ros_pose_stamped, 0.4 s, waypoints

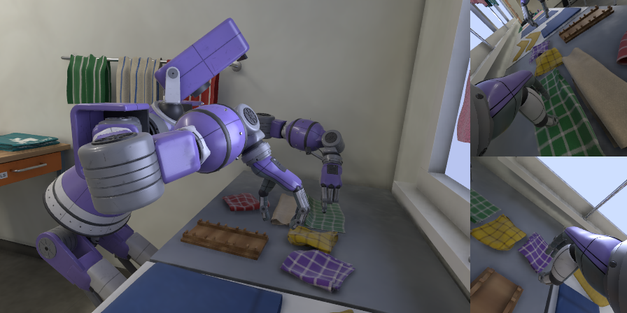R 471 -170 894, 0 0 -100, 100 -5 0, 45, tips 15 17 124, 21 76 125, 4 77 125, -12 77 122. L 589 177 810, 0 0 -100, -2 100 0, 25, tips 15 -19 125, 15 -74 126, 6 -43 74, -10 -40 66. Base. Camera 503 -798 1157, -22 95 -21, 97 23 6
right_pose: {position: {x: 0.4708, y: -0.1701, z: 0.8937}, orientation: {x: 0.723, y: 0.691, z: -0.001, w: 0.002}}
right_gripper: {position: 0.0446}
right_thumb: {thumb_x: 0.0150, thumb_y: 0.0170, thumb_z: 0.1241}
right_index: {index_x: 0.0212, index_y: 0.0765, index_z: 0.1254}
right_middle: {middle_x: 0.0041, middle_y: 0.0767, middle_z: 0.1252}
right_ring: {ring_x: -0.0124, ring_y: 0.0771, ring_z: 0.1218}
left_pose: {position: {x: 0.5887, y: 0.1766, z: 0.8104}, orientation: {x: 0.012, y: -1.000, z: -0.002, w: 0.001}}
left_gripper: {position: 0.0249}
left_thumb: {thumb_x: 0.0147, thumb_y: -0.0188, thumb_z: 0.1247}
left_index: {index_x: 0.0153, index_y: -0.0742, index_z: 0.1255}
left_middle: {middle_x: 0.0061, middle_y: -0.0433, middle_z: 0.0744}
left_ring: {ring_x: -0.0100, ring_y: -0.0403, ring_z: 0.0664}
base: {forward: 0.0000, left: 0.0000, turn_left: 0.000}

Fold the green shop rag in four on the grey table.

right_pose: {position: {x: 0.4708, y: -0.1700, z: 0.8938}, orientation: {x: 0.723, y: 0.691, z: -0.001, w: 0.002}}
right_thumb: {thumb_x: 0.0151, thumb_y: 0.0169, thumb_z: 0.1241}
right_index: {index_x: 0.0212, index_y: 0.0765, index_z: 0.1253}
right_middle: {middle_x: 0.0041, middle_y: 0.0768, middle_z: 0.1251}
right_ring: {ring_x: -0.0124, ring_y: 0.0771, ring_z: 0.1217}
left_pose: {position: {x: 0.5889, y: 0.1765, z: 0.7962}, orientation: {x: 0.011, y: -1.000, z: -0.002, w: 0.000}}
left_thumb: {thumb_x: 0.0147, thumb_y: -0.0189, thumb_z: 0.1247}
left_index: {index_x: 0.0151, index_y: -0.0744, index_z: 0.1259}
left_middle: {middle_x: 0.0061, middle_y: -0.0433, middle_z: 0.0748}
left_ring: {ring_x: -0.0095, ring_y: -0.0403, ring_z: 0.0660}
